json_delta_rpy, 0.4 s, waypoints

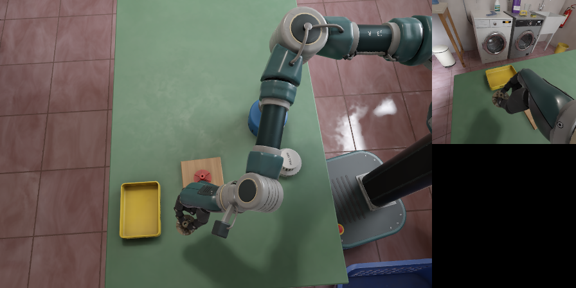R 710 7 107, 40 32 -86, 62 -79 0, 2, tips 15 35 124, 16 58 125, 7 45 63, -10 42 56, -22 42 51. Base. Camera 676 133 915, -10 -34 -94, -96 28 0

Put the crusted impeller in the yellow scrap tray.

{"arm": {"position": {"x": 79.9, "y": -49.5, "z": -34.7}, "rotation": {"roll": 0.2, "pitch": -0.4, "yaw": 0.7}, "grip": 0.00, "thumb": {"thumb_x": 0.3, "thumb_y": 7.4, "thumb_z": -2.4}, "index": {"index_x": 1.1, "index_y": -7.1, "index_z": -2.2}, "ring": {"ring_x": 0.0, "ring_y": -0.1, "ring_z": 0.5}, "little": {"little_x": 0.5, "little_y": 0.0, "little_z": -0.2}}}
